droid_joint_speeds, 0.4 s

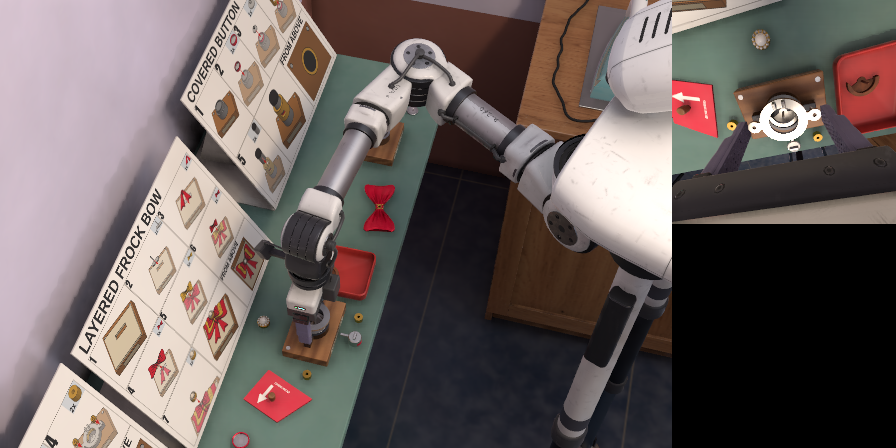R joints 15 97 -91 117 -84 86 -98, 554 299 64, 0 -1 -100, 34 -94 1, 86. Torso joints 631. Base. Camera -22 979 1550, 36 -46 -81, -81 -59 -2

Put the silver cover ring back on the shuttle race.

[0.00, -0.03, -0.04, 0.00, -0.04, -0.02, 0.00, 0.34, 0.000, 0.000, 0.000, 0.000]
